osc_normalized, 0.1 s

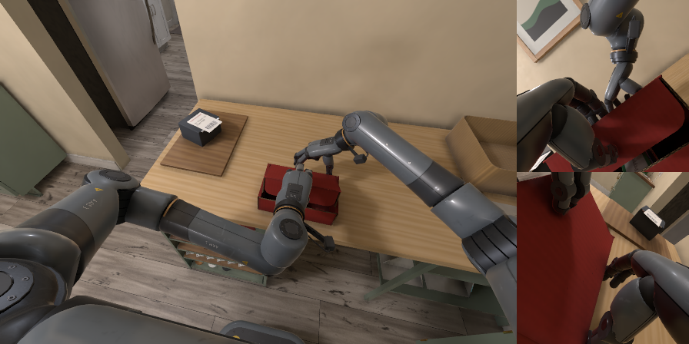R 619 -64 857, -6 1 -100, 15 99 1, 83, tips 17 -3 124, 28 96 125, 6 97 124, -13 40 67. L 494 -23 925, 60 -2 -80, -80 4 -60, 35, tips 16 -22 123, 26 -73 124, 6 -74 124, -13 -42 60. Base. Head 12 50. Camera 125 16 1409, 63 13 -77, 21 -98 0

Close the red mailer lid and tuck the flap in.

[0.000, 0.000, 0.000, 0.000, 0.000, 0.000, -0.73, 0.000, 0.000, 0.000, 0.000, 0.000, 0.000, 0.000, 0.000, 0.000, 0.000, 0.000, 0.000, -0.017, -0.005, -0.033, -0.006, -0.038, -0.003, 0.20, 0.000, 0.021, 0.000, 0.001, -0.021, 0.000, 0.000, -0.011, 0.000, 0.000, 0.001, 0.017, 0.000, 0.000, 0.000, 0.000, 0.000]
